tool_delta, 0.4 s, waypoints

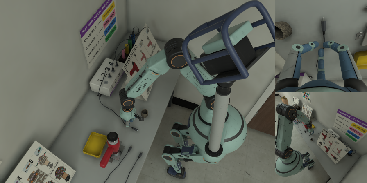R -49 1235 683, 1 100 1, -89 1 -45, 14, tips 0 -17 146, 12 7 145, -12 7 145. Base. Camera 1276, 0 81 59, 100 0 0

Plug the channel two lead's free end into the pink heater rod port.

R520481494510504574512t500496500i506503501m494503501 B500500500
